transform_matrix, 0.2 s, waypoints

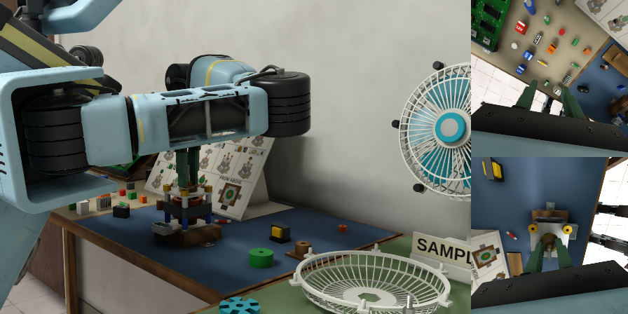R 431 -62 128, 0 0 -100, -96 -27 0, 25. L 402 330 169, 0 1 -100, 35 -94 0, 47. Base. Camera -249 -971 371, 66 73 -17, 75 -67 1
right matrix: 0.266 -0.964 0.004 0.431 -0.964 -0.266 -0.002 -0.062 0.003 -0.003 -1.000 0.128; gripper: 0.025
left matrix: 0.939 0.345 0.000 0.402 0.345 -0.939 0.005 0.330 0.001 -0.005 -1.000 0.169; gripper: 0.047
base: 0.000 0.000 0.000

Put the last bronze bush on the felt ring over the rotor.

right matrix: 0.268 -0.963 0.004 0.431 -0.963 -0.268 -0.002 -0.062 0.003 -0.003 -1.000 0.128; gripper: 0.030
